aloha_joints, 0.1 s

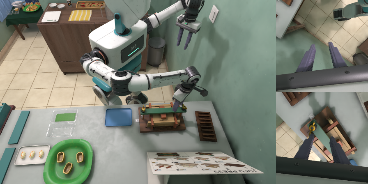R joints 111 13 -106 71 113 -87 57, 526 -60 960, -1 0 -100, -5 -100 0, 49. L joints 130 54 -90 111 125 -111 -28, 340 239 1111, 0 0 -100, -100 2 0, 41. Torso joints 299. Base. Camera 635 -567 1712, -37 47 -80, 77 64 2
[2.268, 0.939, -1.563, 1.929, 2.186, -1.937, -0.480, 0.32, 1.935, 0.226, -1.851, 1.236, 1.972, -1.521, 0.998, 0.39, 0.299, 0.000, 0.000, 0.000]

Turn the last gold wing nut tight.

[2.268, 0.938, -1.563, 1.930, 2.186, -1.937, -0.480, 0.32, 1.906, 0.145, -1.834, 1.113, 1.965, -1.537, 0.924, 0.39, 0.299, 0.000, 0.000, 0.000]
